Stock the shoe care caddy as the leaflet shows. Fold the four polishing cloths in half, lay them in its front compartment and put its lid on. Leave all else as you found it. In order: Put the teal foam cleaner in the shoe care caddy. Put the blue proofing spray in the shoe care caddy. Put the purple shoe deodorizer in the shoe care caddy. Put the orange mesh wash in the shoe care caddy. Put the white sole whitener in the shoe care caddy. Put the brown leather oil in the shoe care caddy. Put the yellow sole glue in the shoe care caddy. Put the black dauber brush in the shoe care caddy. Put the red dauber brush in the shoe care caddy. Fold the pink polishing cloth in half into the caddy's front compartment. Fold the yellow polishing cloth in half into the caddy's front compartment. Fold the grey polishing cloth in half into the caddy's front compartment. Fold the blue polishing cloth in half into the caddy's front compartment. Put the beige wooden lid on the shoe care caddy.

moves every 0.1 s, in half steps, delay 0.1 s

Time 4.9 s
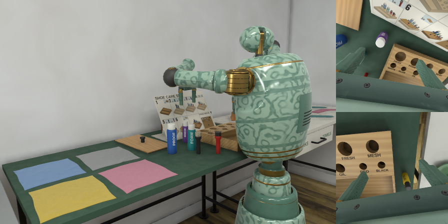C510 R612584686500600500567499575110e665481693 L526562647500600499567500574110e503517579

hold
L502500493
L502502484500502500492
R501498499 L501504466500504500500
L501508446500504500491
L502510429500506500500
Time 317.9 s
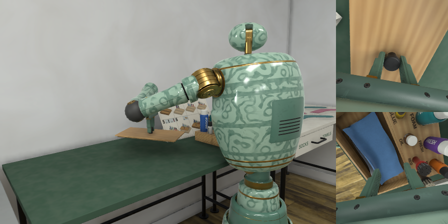C510 R597575643500600500453500588050e667532656 L473591604500600500469500405031e461550535

L522498457501474499500
L518498461501478499500
L513496471499484499500
L509496483499490499500
L504498493500496500500
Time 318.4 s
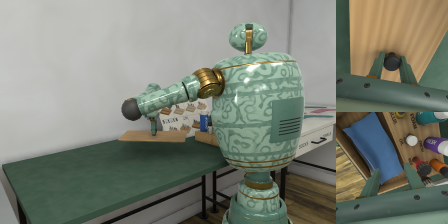C510 R597575643500600500453500588050e667532656 L478591595500600500489500401031e460546525

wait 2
L501496499
hold
B499496502
B496489505
B493480509
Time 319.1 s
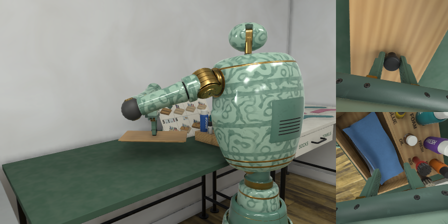C510 R597575644500600500453500588050e668532657 L479592594501600500490500401031e462546524

B490473512
B488466515
B487460517
B486455520
B484451522
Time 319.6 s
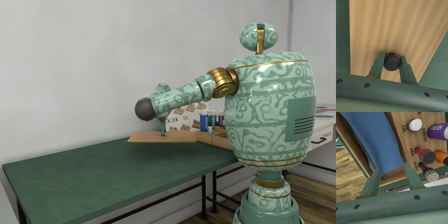C510 R608574646500600500449500586050e678532662 L492592591501600500494500400031e477546521

B483449522
B483449522
B483449522
B483451522
B485454520
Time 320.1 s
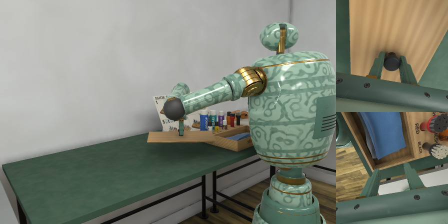C510 R627575652500600500442500582050e695532674 L515591588500600500502500400031e506546516

B486459518
B488465516
B490472513
B493479509
B496487505
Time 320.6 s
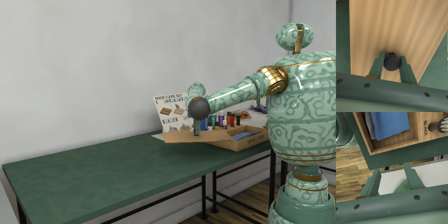C510 R641575657500600500437500578050e707532683 L534591586500600500509500400031e529546514

hold
hold
hold
hold
hold
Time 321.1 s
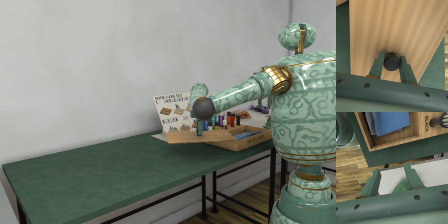C510 R643575658500600500437500577050e709532685 L536592586501600500510500400031e532546514

hold
hold
L507496502500498500500
L515496505500494500500
L530496508500488500500
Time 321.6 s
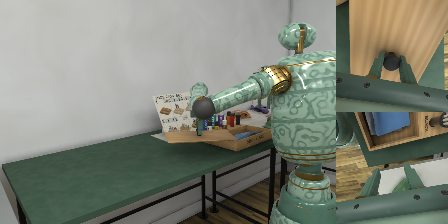C510 R643575658500600500437500577050e709532685 L537591586501600500510500401031e532546515

L541496511500484500500
L549496514500480500500
L556496515500476500500
L560496517501474499500
L562496518501474499500
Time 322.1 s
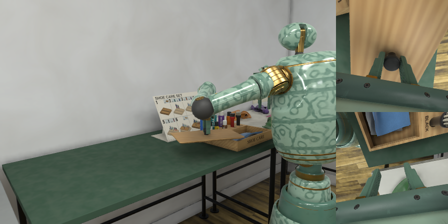C510 R643575658500600500437500577050e709532685 L548591590500600500527500404031e531546520

L560496520500476500500
L559496521500478500500
L559496524500482497500
L556496527500484497500
L554496531500486500500
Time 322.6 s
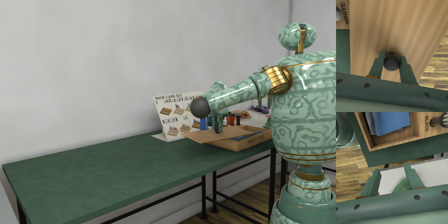C510 R643575658500600500437500577050e709532685 L565591596501600500548500412031e531547534

L552496534500488500500e510508562
L552496537500492500500
L552496537501492499500
L550496538501492499500
L549496536500494500500
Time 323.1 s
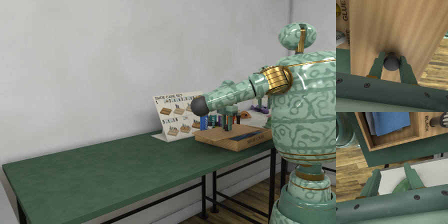C510 R643575658500600500437500577050e709532685 L577591604500600500556500417031e533548548

L549496536500494500500
L550498538501494499500
L549498539501494499500e527506557
L549496539500494500500e530506557
L549496539e531500556
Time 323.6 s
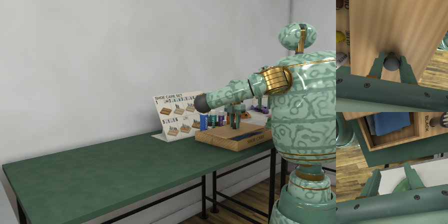C510 R643575658500600500437500577050e709532685 L590591616501600500562499422031e540548567

L546498539501498501500
L544498541503498500500
L544498541
L536506535
L528512526
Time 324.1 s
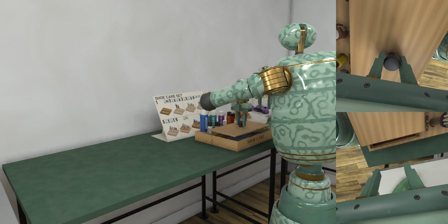C510 R643575658500600500437500577050e709532685 L602592627500600500564500423031e549548580

L514514514
L504512504500500500500
L500506500
hold
hold
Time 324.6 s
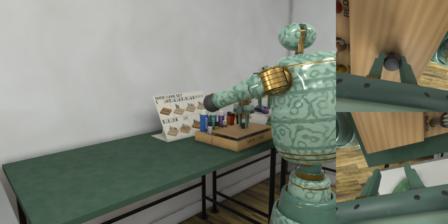C510 R643575658500600500437500577050e709532685 L604595630500600500564500423031e551550581

hold
L499498499500498500500
L497498497
L497500497
L499502499e502510496
L499502499
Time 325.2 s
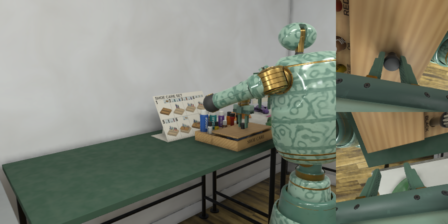C510 R643575658500600500437500577050e709532685 L604595629500600500564500423031e551551581

L500504500
L500504500
L501504499
L500504497
L500504497
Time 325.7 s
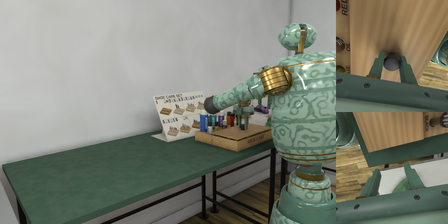C510 R643575658500600500437500577050e709532685 L604597629500600500564500423031e552553580

L501504499
L500504500
L500504500
L500506500
L501496499
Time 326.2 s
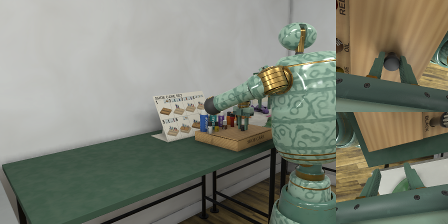C510 R643575658500600500437500577050e709532685 L604599629501600500564500423031e552554580

L501494499
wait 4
L501496499
L501504499
L501512499
L501518499
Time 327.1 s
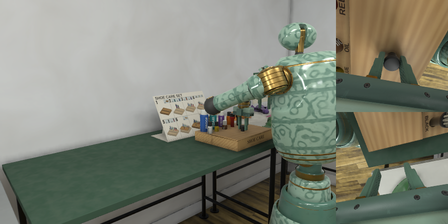C510 R643575658500600500437500577050e709532685 L604599629500600500564500423031e552554580

L501520499
hold
L500520497
L500520497
L500520497
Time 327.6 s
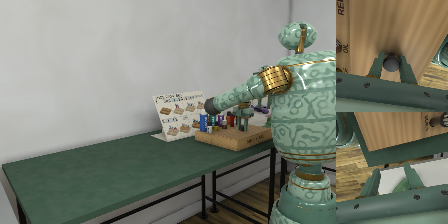C510 R643575658500600500437500577050e709532685 L604600629500600501564501423031e552555579

L500520497
L500520497
L500520497
L500520497
L500520497
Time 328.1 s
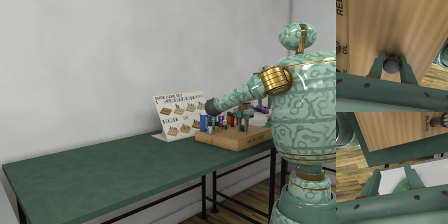C510 R643575658500600500437500577050e709532685 L604601630500600501564501423031e552556579

L500520497
hold
L500520497
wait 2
L500518497
L500514497
L500512497
L500508497
L500506497
L500504497
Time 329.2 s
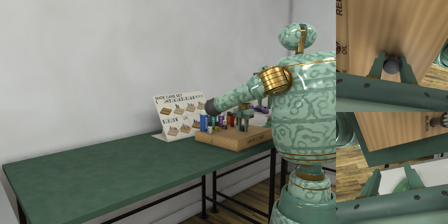C510 R643575658500600500437500577050e709532685 L604601630500600501564501423031e552556579

hold
hold
L500502497
L500500497
L500498497
hold
L500496497
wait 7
L501494499
L501492499
hold
hold
hold
L501498499
L501502499
L501506499
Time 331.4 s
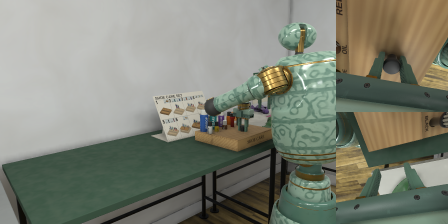C510 R643574658500600500437500577050e709532685 L604601629500600501564500423031e552555579

L501510499
L501512499
L501516499
hold
hold
L501510499
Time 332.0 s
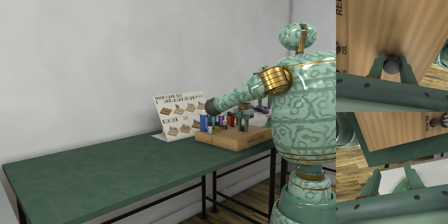C510 R643575658500600500437500577050e709532685 L604601630500600501564500423031e552555579

L501506499500500500524
L501504499
L503502497499500499518
L504500496
L503496497
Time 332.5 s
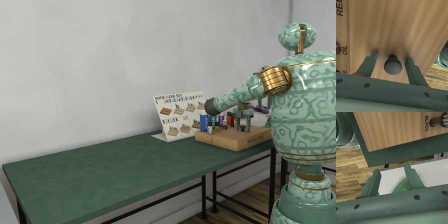C510 R643575658500600500437500577050e709532685 L604601630501600500564500423059e552555579

R501498499 L501488499
R501496499500500500503 L499476499
R501492499 L499454499
R504488499 L499434499e488452514
R506486497 L492426491e483446508
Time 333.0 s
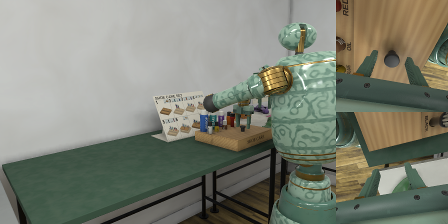C510 R644573658500600500437500577053e709531685 L604594629501600500564500423059e551551581

R506486497500500500504 L483430480500500500503
R504486496 L470442468
R504484496500500500503 L460454461
R504484499 L453464454
R504484499 L452468449e459476448
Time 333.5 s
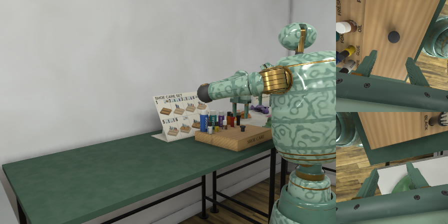C510 R645569658500600500437500577060e710528685 L596578621500600501564500423062e541536575

R506484497 L452470449e463482444
R506486497500500500505 L450472451499500501504
R506484497 L449470449
R504484496 L449472449497502500500
R504486496 L449472449
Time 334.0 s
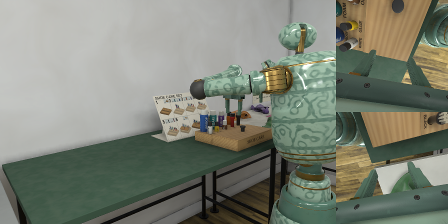C510 R646566658499600500437500577065e711526685 L584571609500600501564500423066e533531562

R504486499499500499504 L449470449499500501503
R504486499 L452470449499500501500e479482429
R506488497 L453472451e485486432
R503492497 L464480462
R501494499 L476486478
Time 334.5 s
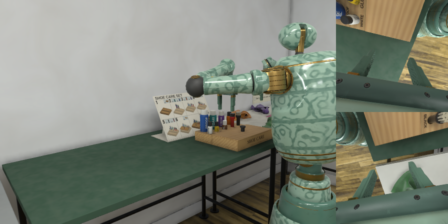C510 R647562657500600499437500577069e712523685 L571564596500600500564500423069e528526543

L490492490
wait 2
L500500500
hold
L500500500
hold
L500502500
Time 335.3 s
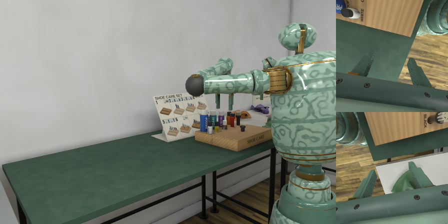C510 R647562657500600499437501577069e712522685 L569562594500600499564500423069e527525539

hold
L500500500
hold
hold
hold
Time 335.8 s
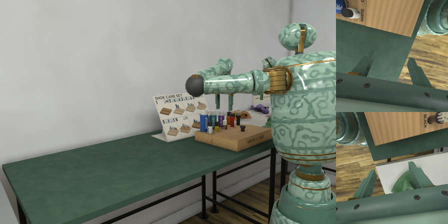C510 R647562657500600499437501577069e712522685 L569563595500600499564500423069e527525539

hold
hold
hold
hold
hold
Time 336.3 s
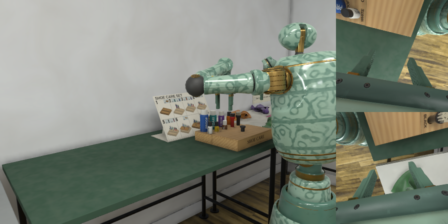C510 R647562657500600499437501577069e712522685 L569563595500600499564500423069e527525539

done
